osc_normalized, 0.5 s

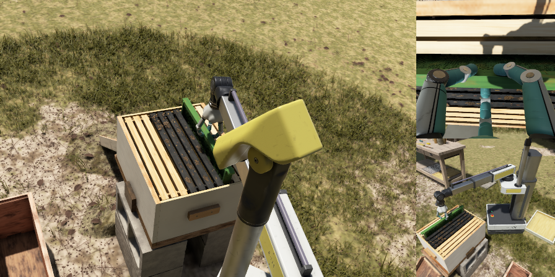R 743 532 726, 0 6 -100, -95 -32 -2, 33, tips 0 -23 146, 20 12 145, -24 13 147. Camera -570 116 1894, 72 23 -66, 41 -90 14

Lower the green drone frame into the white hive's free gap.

[-0.004, 0.003, -0.251, -0.003, -0.002, 0.000, 0.74, 0.000, 0.000, 0.000, 0.000, 0.000, 0.000, 0.008, 0.003, -0.003]
